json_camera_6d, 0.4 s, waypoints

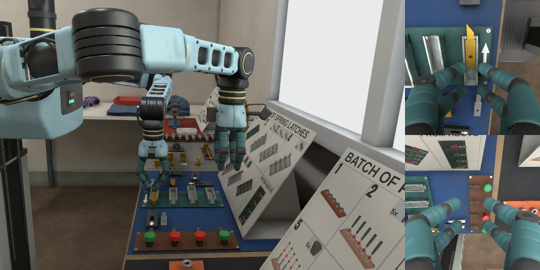R 57 60 737, -5 97 24, 10 24 -97, 29, tips 19 -23 131, 19 23 131, -19 23 131, -19 -23 131. L -146 140 954, -3 97 23, -100 -1 -9, 13, tips 19 15 131, 19 -15 131, -19 -15 131, -19 15 131. Base. Camera 419, 4 -97 -24
{"right": {"position": [0.057, 0.060, 0.737], "rotation": [0.994, 0.023, 0.108, 0.099, 0.240, -0.966], "gripper": 0.029, "thumb": [0.019, -0.023, 0.131], "index": [0.019, 0.023, 0.131], "middle": [-0.019, 0.023, 0.131], "ring": [-0.019, -0.023, 0.131]}, "left": {"position": [-0.146, 0.140, 0.954], "rotation": [0.084, 0.233, -0.969, -0.996, -0.010, -0.088], "gripper": 0.013, "thumb": [0.019, 0.015, 0.131], "index": [0.019, -0.015, 0.131], "middle": [-0.019, -0.015, 0.131], "ring": [-0.019, 0.015, 0.131]}, "base": [0.000, 0.000, 0.000]}

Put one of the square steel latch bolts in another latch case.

{"right": {"position": [0.057, 0.059, 0.737], "rotation": [0.994, 0.023, 0.108, 0.099, 0.238, -0.966], "gripper": 0.029, "thumb": [0.019, -0.022, 0.131], "index": [0.019, 0.022, 0.131], "middle": [-0.019, 0.022, 0.131], "ring": [-0.019, -0.022, 0.131]}, "left": {"position": [-0.167, 0.119, 1.052], "rotation": [0.056, 0.237, -0.970, -0.997, -0.029, -0.065], "gripper": 0.014, "thumb": [0.019, 0.015, 0.131], "index": [0.019, -0.015, 0.131], "middle": [-0.019, -0.016, 0.131], "ring": [-0.019, 0.015, 0.131]}, "base": [0.000, 0.000, 0.000]}
